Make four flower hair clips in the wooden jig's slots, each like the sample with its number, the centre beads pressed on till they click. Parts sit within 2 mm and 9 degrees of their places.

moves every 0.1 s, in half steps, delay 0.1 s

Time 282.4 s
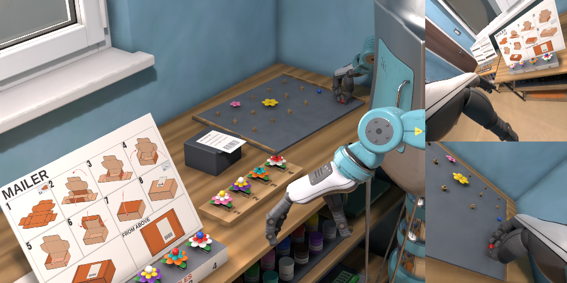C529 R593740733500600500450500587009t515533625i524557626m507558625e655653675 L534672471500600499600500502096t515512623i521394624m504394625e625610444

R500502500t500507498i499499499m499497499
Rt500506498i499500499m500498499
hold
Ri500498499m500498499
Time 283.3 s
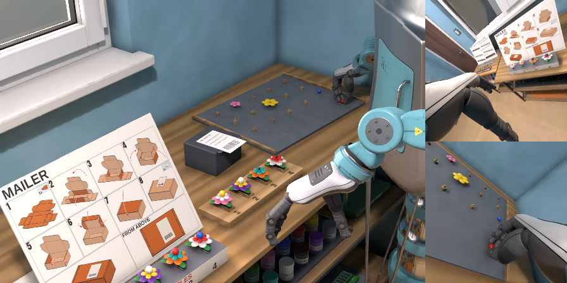C529 R593739733500600500450500587008t515535624i524558625m506558625e655653674 L534672471500600499600500502096t515512623i521394624m504394625e625610444

R477466463500498500500i499497499e512502479
R458472434500494500500m500497499
R445482413500492500500
R441488408498488499500t500506498
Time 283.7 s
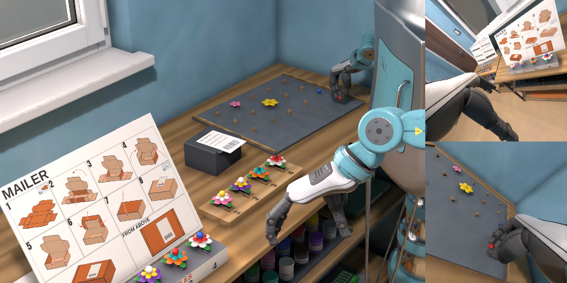C529 R585732721500600500447500585007t516535624i524558625m507557625e657656668 L534672471500600499600500502096t515512623i521394624m504394625e625610444

R439490407498486499500
R440490405500486500500
R440490405500486500500
R439490404500486500500e483534479
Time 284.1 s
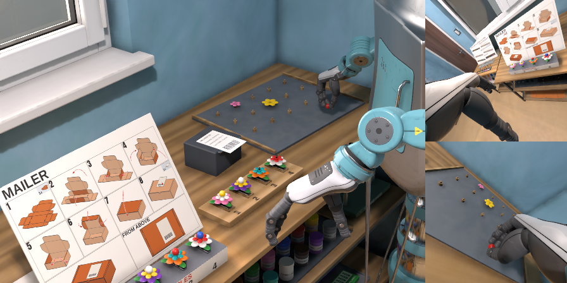C529 R574731704500600500440500580007t515535624i524558625m507557625e655663661 L534672471500600499600500502096t515512623i521394624m504394625e625610444

R439490404500486500500e479522506
R439490407497486501500e473514533
R441490408497486501500e466520533
R442492406500486500500e457536510
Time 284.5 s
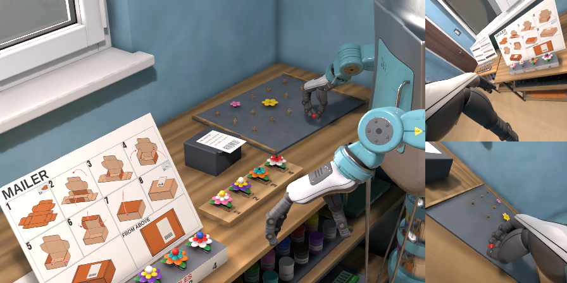C529 R562728684500600500432500574007t515535624i524558625m507557625e650668664 L534672471500600499600500502096t515512623i521394624m504394625e625610444

R440490405500486500500
R439490404498486499500e444552487
R440490405498486499500e437550490
R439490407500486500500e430548490
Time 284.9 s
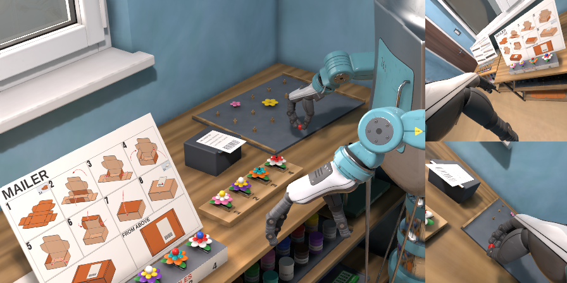C529 R549726664500600500425500567007t515535624i524558625m507557625e638678661 L534672470500600499600500502096t515512623i521394624m504394625e625610444

R440490405499486502500e429548477
R440490405497486501500e420544480
R440490405498486499500e414538481
R439492407500488500500e412534473
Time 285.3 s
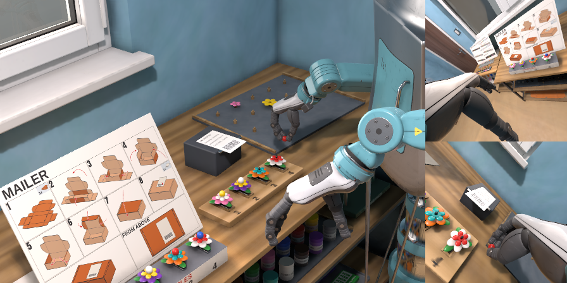C529 R535724641500600500418500558007t515535624i524558625m507557625e621688657 L534672471500600499600500502096t515512623i521394624m504394625e625610444

R443496409500490500500e411528475
R447498417498492499500e414520481
R460506440e432510494
R477514463e461504493
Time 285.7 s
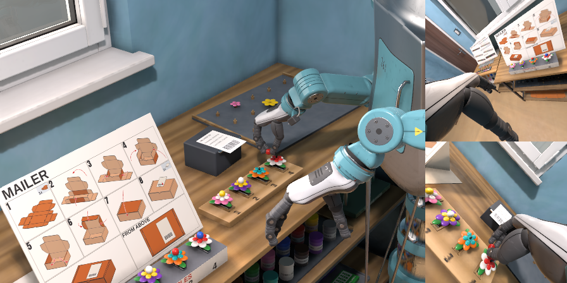C529 R525723626500600501415500553007t515535624i524558625m507557625e604692653 L534672470500600499600500502096t515512623i521394624m504394625e625610444

R491512482
R497504493
hold
hold
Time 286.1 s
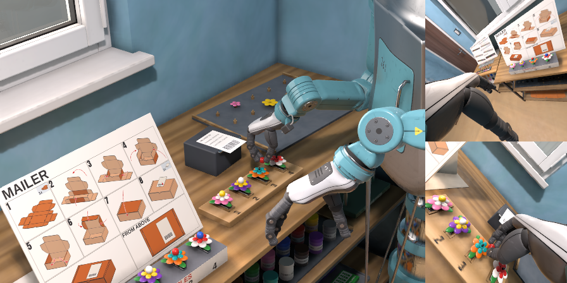C529 R523725622500600500415500553007t515535624i524558625m507557625e602692652 L534672471500600499600500502096t515512623i521394624m504394625e625610444

hold
R498500496
R496500492
R494500491
R494502491e485500504
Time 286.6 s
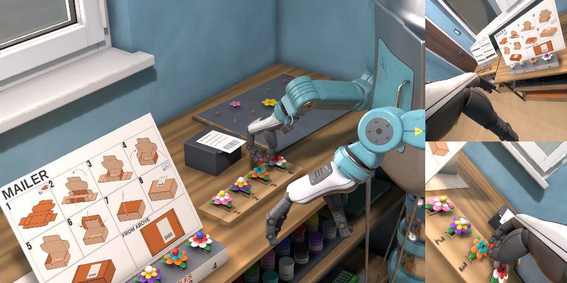C529 R522725621500600500415500553007t515535624i524558625m507557625e601692651 L534672471500600500600500502096t515512623i521394624m504394625e625610444

R494504491e484500506
R493506493
R494506494
R498508496
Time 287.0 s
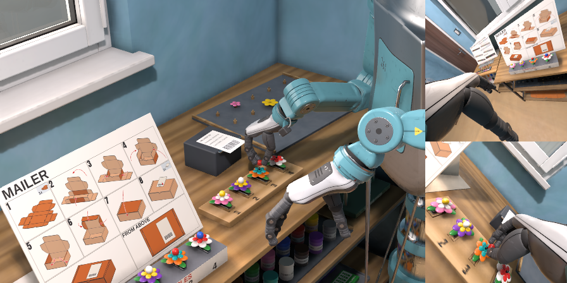C529 R521726620500600500415500553007t515536624i524558625m507557625e599692651 L534672471500600500600500502096t515512623i521394624m504394625e625610444

R500510500
R502510501
R502508501
R500504500
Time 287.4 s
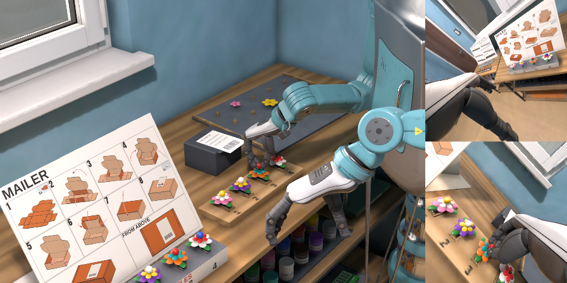C529 R521728620500600500415500553007t515536624i524558625m507557625e599692651 L534672471500600499600500502096t515512623i521394624m504394625e625610444

hold
hold
Rt500507498i499496499m499495498
R500504500t501513496i499493498m499493497
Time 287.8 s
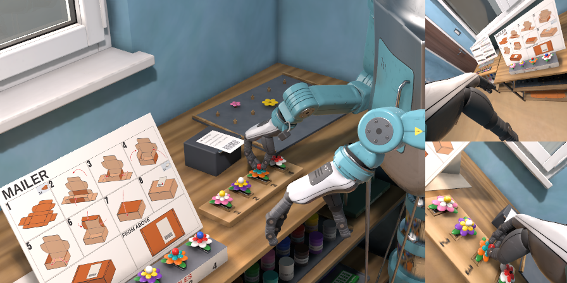C529 R521728619500600500415500553007t515536624i524558625m506557625e599692651 L534672471500600499600500502096t515512623i521394624m504394625e625610444

R500508500t501518493i498491497m499491495
R500510500
R500512500m500492496
R502516501500500500500
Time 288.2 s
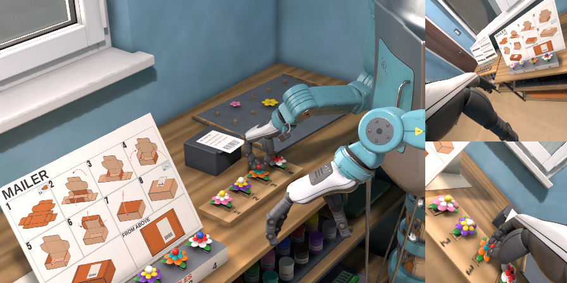C529 R521729619500600500415500553005t515536623i523557625m506555624e600692651 L534672470500600500600500502096t515512623i521394624m504394625e625610444

R502518501m500493497
hold
hold
R502510501t501513496i499494498m500495498
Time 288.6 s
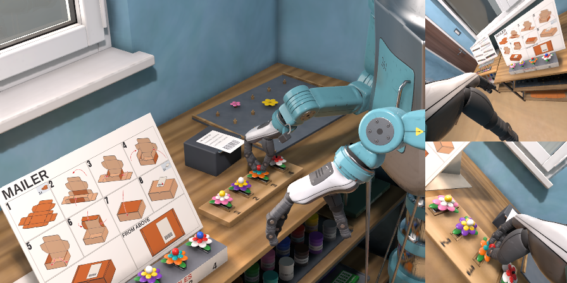C529 R521730619499600500415499553005t515536623i523557625m506555624e600692651 L534672470500600500600500502096t515512623i521394624m504394625e625610444

R502506501t500505499i500498500m500498500
R501504503t500499500i500501500m500501500
R502502501t500499500i500501500m500501500
R502500501t500499500i500502500m500502500
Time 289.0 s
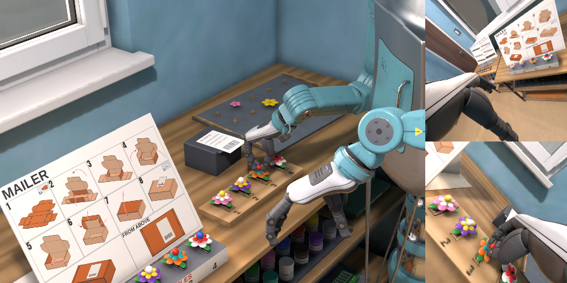C529 R521730619500600500415500553009t515534624i524558625m506557624e600692651 L534672471500600500600500502096t515512623i521394624m504394625e625610444

R502494501t500498500i500503500m500503500
R502480504t500495500i500506500m500507500
R507468512t500494500i500506500m500507501
R520468542t500496500
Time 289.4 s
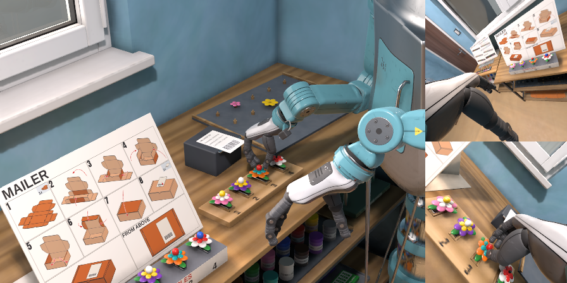C529 R522726620500600500415500553019t515530624i524564625m506563624e600692651 L534672471500600500600500502096t515512623i521394624m504394625e625610444

R537474575500502500500e537484563
R548484594500504500500e554474579
R550490598500508500500m501501500e564464578
R551496601500508500500
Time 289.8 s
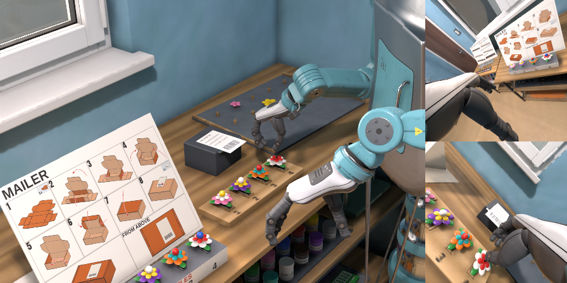C529 R532722641500600499417500556023t515528624i524566625m506565625e611687666 L534672471500600500600500502096t515512623i521394624m504394625e625610444

R551502601501508498500
R550506602501508498500
R550506602502508501500
R549508604502508501500
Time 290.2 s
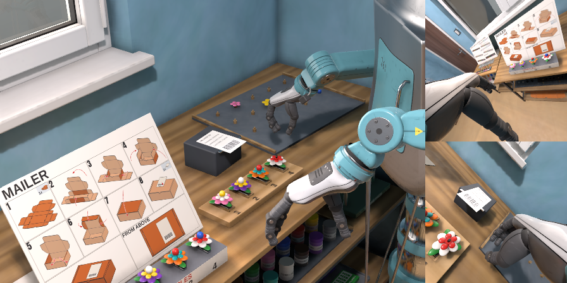C529 R541723660500600500420500560023t515528624i524566625m507566625e626675680 L534672471500600500600500502096t515512623i521394624m504394625e625610444

R549508604500508500500e561424545
R547508603500510500500e554424538
R546508605502510501500
R545508606503508499500
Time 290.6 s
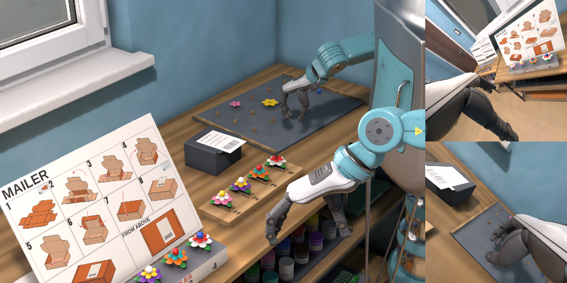C529 R551724682500600499424500565023t515528624i524566625m507566625e638659688 L534672471500600500600500502096t515512623i521394624m504394625e625610444

R543508605501508498500
R541506604500508500500e536466493
R542506607500508500500e538490472
R542506607502508501500e531504468
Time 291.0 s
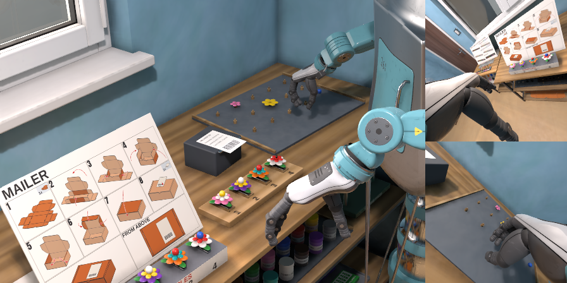C529 R560726704500600499428501569023t515528624i524566625m507566625e646651687 L534672471500600500600500502096t515512623i521394624m504394625e625610444

R542508607502508501500e517510475
R539508607503510499500e507514483
R538508606501510498500e497518491
R538508606500508500500e491518496
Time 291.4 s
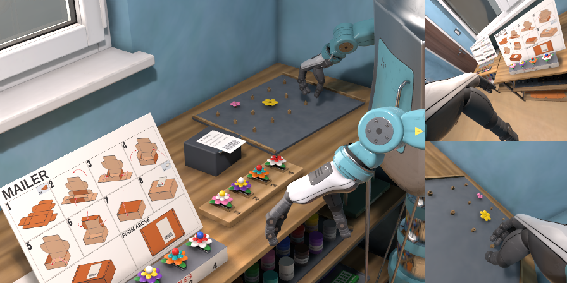C529 R568727727500600500432500574023t515528624i524566625m507566625e648653684 L534672471500600500600500502096t515512623i521394624m504394625e625610444

R538508606502508501500e483518503
R535506602e477512513
R532510593501504498500e471506522
R521514569e473502523
